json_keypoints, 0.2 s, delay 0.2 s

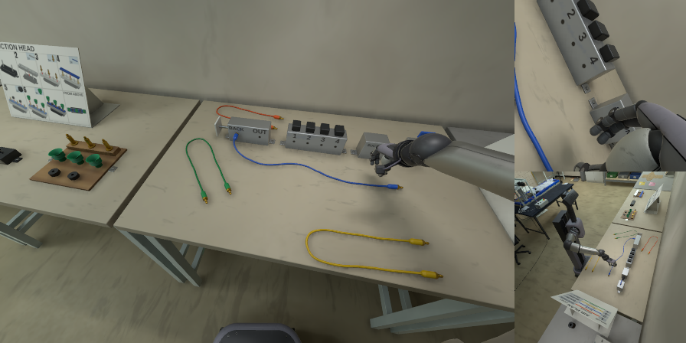R 546 -369 926, 6 -14 -99, 100 3 5, 32, tips 12 17 104, 20 62 105, 5 62 105, -8 34 56. Base. Head 0 49. Camera 129 -2 1384, 66 0 -75, 0 -100 0
{"arm": {"points": [538.8, -352.5, 1045.1, 519.8, -369.5, 924.9, 571.9, -368.1, 927.8], "thumb": [12.3, 17.0, 104.4], "index": [19.8, 61.7, 105.4], "middle": [5.1, 61.9, 105.0], "ring": [-8.1, 33.6, 55.5]}, "base": [0.0, 0.0, 0.000], "head": [0.002, 0.850]}

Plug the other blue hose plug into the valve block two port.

{"arm": {"points": [533.5, -417.2, 1026.6, 510.9, -431.1, 906.7, 561.8, -441.6, 909.7], "thumb": [12.4, 16.8, 104.4], "middle": [5.2, 62.2, 105.4], "ring": [-8.1, 34.5, 55.0]}, "base": [0.2, 0.1, 0.000], "head": [0.003, 0.850]}
